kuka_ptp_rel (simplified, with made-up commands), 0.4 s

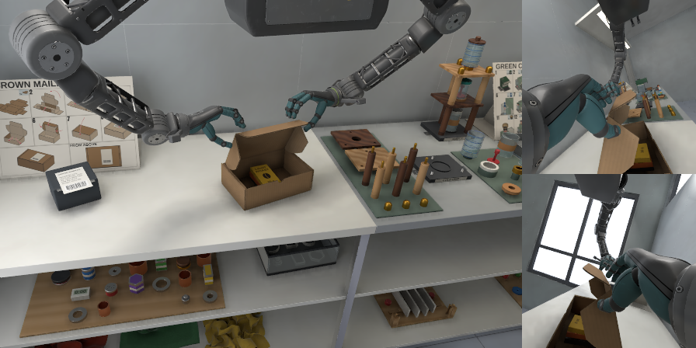R joints 20 63 -89 105 -18 48 50, 136 -102 208, -33 69 -64, 11 70 70, 50, tips 15 14 124, 21 79 125, 4 79 125, -12 80 122. L joints -27 62 -45 110 -24 46 48, 108 117 211, -13 -75 -65, -30 65 -70, 50, tips 15 -14 124, 21 -79 125, 4 -79 125, -12 -80 122. Torso joints 610. Base. Camera -872 456 762, 77 -33 -55, -37 -93 5

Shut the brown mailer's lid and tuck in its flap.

R: PTP_REL {A1 -0.04, A2 -0.31, A3 -0.03, A4 -0.08, A5 -0.06, A6 -0.24, A7 0.01}
R: GRIP(49.4)
L: PTP_REL {A1 0.38, A2 -0.66, A3 -0.36, A4 -0.20, A5 -0.42, A6 -0.35, A7 0.18}
L: GRIP(49.4)
